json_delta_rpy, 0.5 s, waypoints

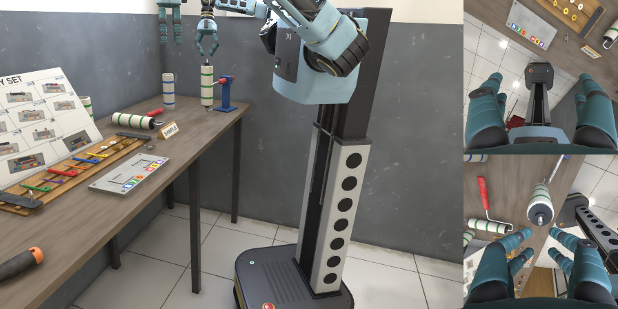R 288 -521 1105, 7 28 -96, -97 25 0, 24, tips 19 -20 131, 19 20 131, -19 20 131, -19 -19 131. L 454 -22 1194, 0 0 -100, 0 -100 0, 112, tips 19 66 131, 19 -66 131, -19 -66 131, -19 66 131. Base. Camera 478 933 1260, -20 -89 -40, -98 20 3

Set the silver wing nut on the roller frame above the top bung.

{"right": {"position": {"x": 105.8, "y": 121.0, "z": -107.3}, "rotation": {"roll": -4.6, "pitch": 1.2, "yaw": 32.5}, "grip": 0.29, "thumb": {"thumb_x": 0.0, "thumb_y": -4.0, "thumb_z": 0.0}, "index": {"index_x": 0.0, "index_y": 4.0, "index_z": 0.0}, "middle": {"middle_x": 0.0, "middle_y": 5.0, "middle_z": 0.0}, "ring": {"ring_x": 0.0, "ring_y": -5.0, "ring_z": 0.0}}, "left": {"position": {"x": 0.3, "y": 0.0, "z": -0.2}}}
